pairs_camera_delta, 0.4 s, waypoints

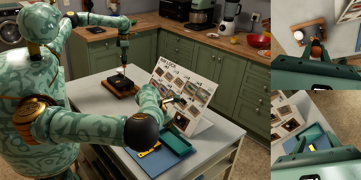R 160 152 955, 56 61 56, 26 51 -82, 70. L -70 -201 1404, -1 86 51, 14 51 -85, 28. Base. Camera 797, 0 -86 -52

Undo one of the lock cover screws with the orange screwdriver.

R: position x=+0 y=+0 z=+0 | L: position x=+2 y=-1 z=+1 rotation rx=-0.4 ry=+45.5 rz=+26.9 grip=-28 | base forward=+0 left=+0 turn_left=+0.0
